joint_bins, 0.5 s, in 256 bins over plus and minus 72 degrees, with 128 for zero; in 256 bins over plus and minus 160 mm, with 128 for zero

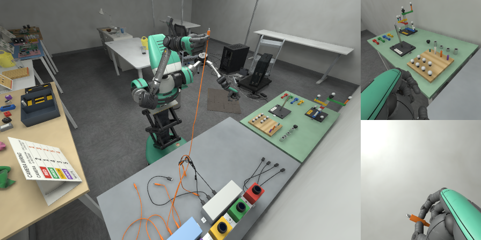R joints 115 12 -32 87 20 -79 131, 536 -43 1584, 66 71 26, 73 -68 0, 0, tips 19 35 107, 20 54 108, 7 45 62, -10 43 56, -22 42 51. L joints 60 117 -55 131 -121 55 -69, 440 471 990, 44 -20 -88, -42 -91 0, 14, tips 17 -27 107, 17 -68 108, 6 -43 74, -10 -40 66, -21 -39 59. Torso joints 213. Base. Camera 1018 -560 1748, -58 45 -68, 60 80 2

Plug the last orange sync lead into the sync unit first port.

132 129 126 124 132 129 129 0 128 128 128 128 128 128 128 128 128 128 128 128 128 128 128 128 128 128 128 128 128 128 36 128 128 128 128 128 128 128 128 128 128 128 128 128 128 128 128 128 128 128
